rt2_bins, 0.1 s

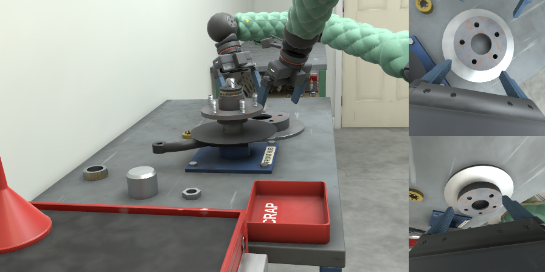R 576 -384 89, -19 40 -90, -90 -43 0, 110. L 511 -250 90, 19 -39 -90, -90 -44 0, 110. Camera 827 935 373, -9 -95 -29, -99 12 -7

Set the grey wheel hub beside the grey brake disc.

0 131 133 146 128 128 128 0 130 133 145 128 128 128 0
